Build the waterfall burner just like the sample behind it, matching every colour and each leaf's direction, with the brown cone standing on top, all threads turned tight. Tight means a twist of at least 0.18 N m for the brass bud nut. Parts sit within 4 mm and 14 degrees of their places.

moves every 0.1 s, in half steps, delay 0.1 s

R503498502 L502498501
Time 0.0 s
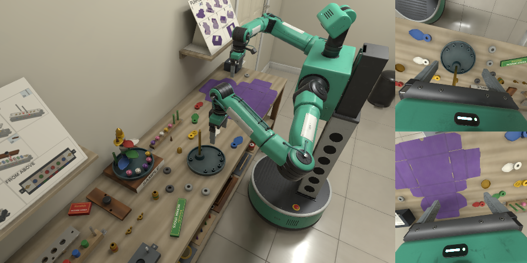C542 R555678575500600500452500412110e609634651 L523688453501600500451500413110e585664391

R502496501 L502494501
R503488499e497490498 L504486500e497488501
R504476500e498478499 L504476500e500476500
R504466500e498468499 L504466500e500464500
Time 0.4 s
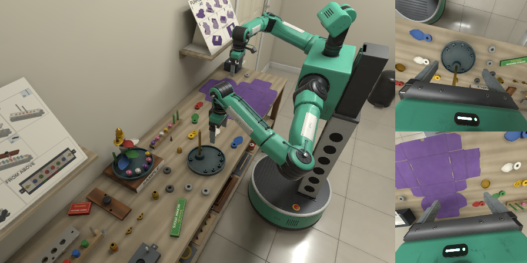C542 R555676575500600500452500412110e609633651 L523686453501600500451500413110e585663391

R503458502e499462497 L503456502e497456501
R502448501e498458496 L502446501e494456503
R502450501e498458496 L502450501e494458503
R503452499e498458496 L502452501e496456502
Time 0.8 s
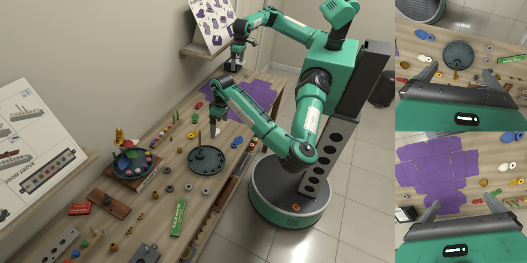C542 R555666575500600500452500412110e609624651 L523676453501600500451500413110e585655392

R504456500e499460497 L504456500e497458501
R504462500e498466499 L504462500e497464501
R503462502e498466499 L504462500e497462501
R502466501e498466499 L502464501e500460500
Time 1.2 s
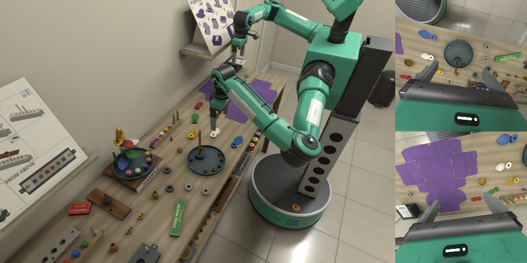C542 R555657575500600500452500412110e609616651 L523667453501600500451500413110e584646392

R503462502e498464499 L502462501e497460501
R504458500e498462499 L502456501e497460501
R504458500e498460499 L504458500e497458501
R504460500e497462498 L504460500e500458500
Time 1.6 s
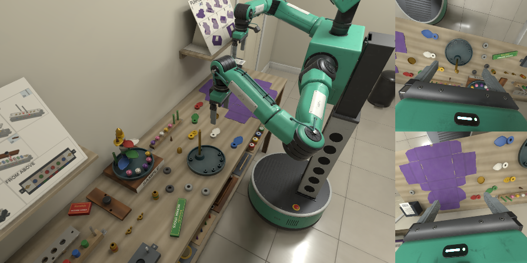C542 R555649575500600500452500412110e609607651 L523659453501600500451500413110e584637392

R502456501e497460498 L504456500e497454501
R502454501e498456496 L503452502e497452501
R503456502e499458497 L503454502e497456501
R504460500e498464499 L502460501e497462501
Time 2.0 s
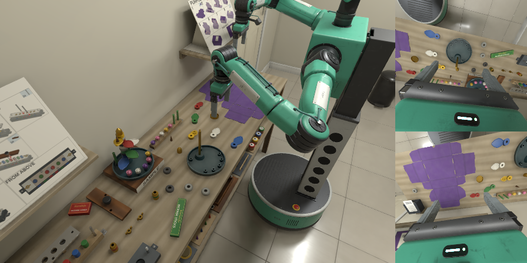C542 R555640575500600500452500412110e609598651 L523650453501600500451500413110e584628392

R504458500e497462498 L503458499e497460501
R502456501e497458498 L504456500e499454502
R503462502e498460499 L504460500e500454500
R504472500e498468499 L503470502e500460500
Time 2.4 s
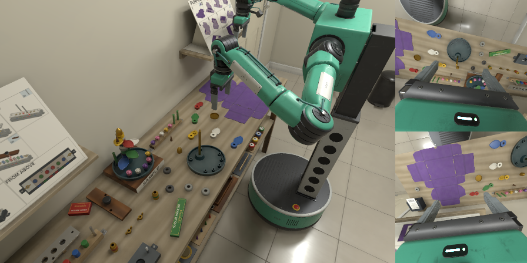C542 R555631575500600500452500412110e609588651 L523641453501600500451500413110e585619392

R504484500e497482498 L503482502e500474500
R502492501
hold
hold
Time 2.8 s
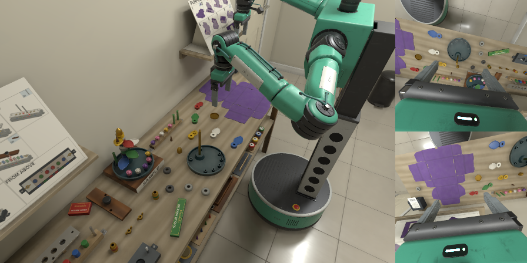C542 R555628575500600500452500412110e609584651 L523638453501600500451500413110e585613391

hold
hold
B500501500
B500505500
B499513500
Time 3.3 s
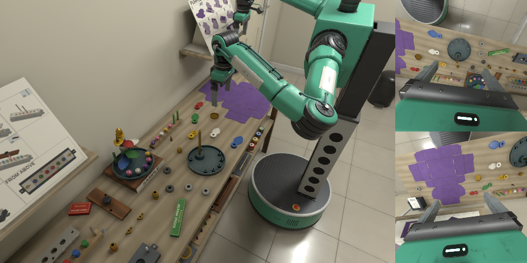C542 R555628575500600500452500412110e609584651 L523638453501600500451500413110e585614391

B499522500
B498530499
B498537499
R502498497 B497543499
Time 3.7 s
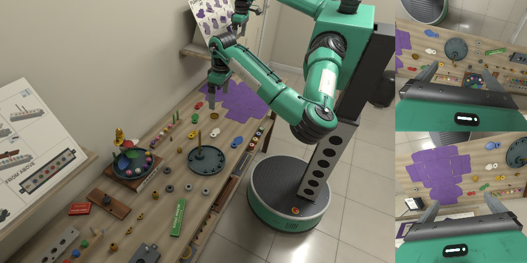C542 R552628567500600500452500412110e605584643 L519638446501600500451500413110e581614383

B497549499
B497554499
B497558499
B497560499
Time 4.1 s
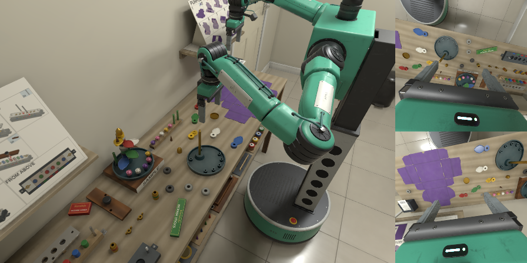C542 R542628548500600500452500412110e596584624 L510638426501600500451500413110e571614364

B497562499
B496563499
B496562499
B497560500
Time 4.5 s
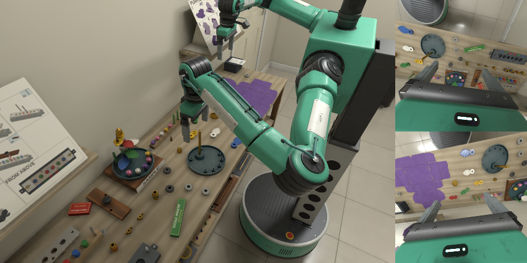C542 R530628524500600500451500413110e585584600 L497638402501600500451500413110e559614340

B497558500
B497554499
B497549499
B497543499
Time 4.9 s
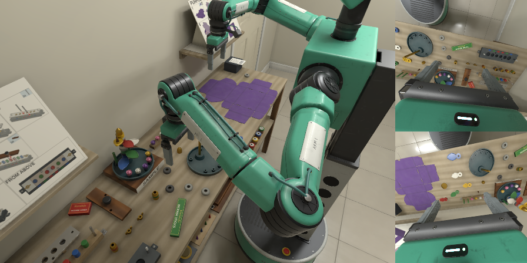C542 R519628501500600500451500413110e574584577 L485638379501600500451500413110e547614318

B498537499
B498530499
B499522500
B499514500
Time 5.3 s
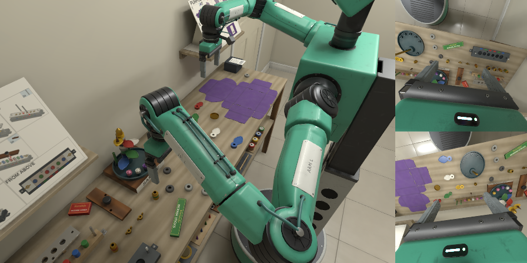C542 R512628486500600500451500413110e567584563 L478638365501600500450500413110e539613303

B500506500
hold
hold
hold
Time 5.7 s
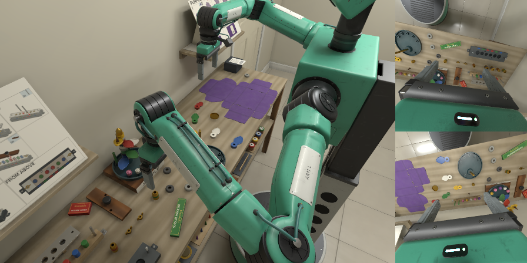C542 R510628483500600500451500413110e565584559 L476638362501600500450500413110e538613299

hold
hold
hold
hold
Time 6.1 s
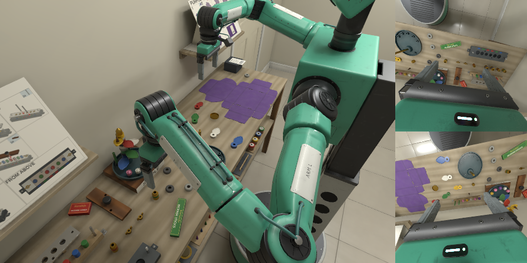C542 R510628483500600500451500413110e565584559 L476638362501600500450500413110e538614299

hold
R504510509492504498488 L501506498508502502488
R504522516485508494476 L499518495516502505476e523530493
R506530522482510492500 L497528494521504508500e533542491
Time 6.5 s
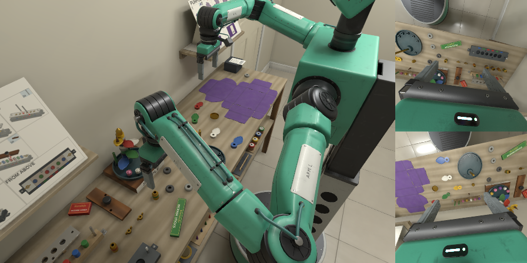C542 R510629484500600498450498413109e565585560 L476639362500600502450502414106e539614299

R507534523480512491487 L494534494524506510488e540546491
R511542525475516488500 L494542499528506512500
R515550525471518486488 L491548504531508514488
R516550524470518487500 L486550512532512516500
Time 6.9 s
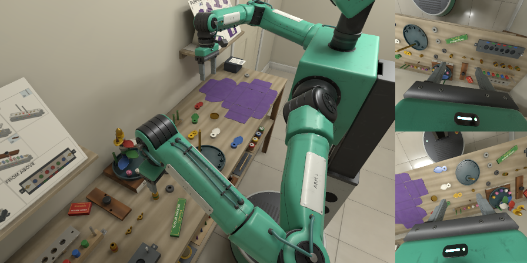C542 R511637489507598481441489420074e570595568 L474647360494598521446514417074e548625297

R519550518470518487488 L483550520531512518488e533562508
R520548514470520487500 L483548529529514522500e525562512
R520544509468520488500 L479546539526516522500
R524540507469520489500 L477544547524518523500
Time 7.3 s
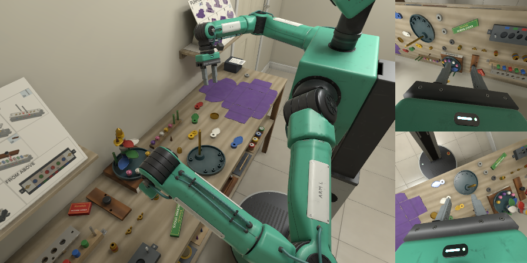C542 R514648493513590458429479433050e578610576 L470658365485588544436525428050e556637298

R524538507470520487500 L476540553523518525500
R521534503470522487500 L476536560520520526500
R522532501472522488500 L475532566517522526500
R523530500471522490500 L475528571513524529500
